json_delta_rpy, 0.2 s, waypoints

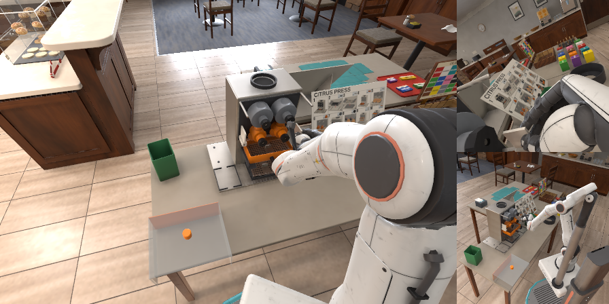R 699 127 243, 80 37 -47, 42 -91 1, 0, tips 22 54 176, 34 74 178, 10 75 178, -14 61 79, -31 60 72. Base. Camera 16 184 827, 63 23 -74, 34 -94 0

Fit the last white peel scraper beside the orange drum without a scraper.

{"arm": {"position": {"x": 15.3, "y": 11.5, "z": 0.1}, "rotation": {"roll": 0.0, "pitch": -0.1, "yaw": 0.0}, "thumb": {"thumb_x": 3.5, "thumb_y": 25.1, "thumb_z": -9.3}, "index": {"index_x": -3.9, "index_y": -12.9, "index_z": -5.4}, "middle": {"middle_x": -2.1, "middle_y": -13.9, "middle_z": -7.1}, "ring": {"ring_x": -0.5, "ring_y": -0.3, "ring_z": 0.4}, "little": {"little_x": 0.6, "little_y": 0.0, "little_z": 0.0}}, "base": {"forward": 0.0, "left": 0.1, "turn_left": 0.0}}
